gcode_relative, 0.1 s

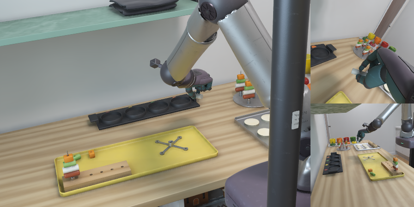R 578 45 969, 38 -18 -91, 41 -85 34, 3, tips 15 33 124, 16 59 125, 6 44 68, -10 41 60, -21 40 55. Base. Camera -553 526 1498, 87 -26 -41, -32 -94 -9

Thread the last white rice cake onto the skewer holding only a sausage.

G91 G1 X10.8 Y-13.6 Z17.9 A-0.7 B0.8 C3.3 S0.0
